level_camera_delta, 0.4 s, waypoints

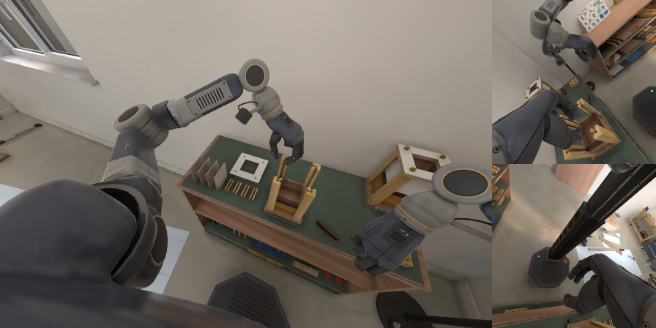R 294 442 87, 11 99 9, -78 14 -61, 28, tips 15 25 125, 24 68 125, 7 68 126, -10 40 66, -21 39 59. L 110 365 334, 0 100 0, -89 0 45, 20, tips 15 -29 124, 23 -64 125, 6 -64 125, -10 -41 66, -22 -39 60. Base. Camera 752, 0 76 65, 100 0 0

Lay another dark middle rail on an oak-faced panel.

R549531529506542509506t500497500i500503500m500503500r500500499l500500500 L500500500500500500501t500500500i500500500m500500500l500500500 B500500500
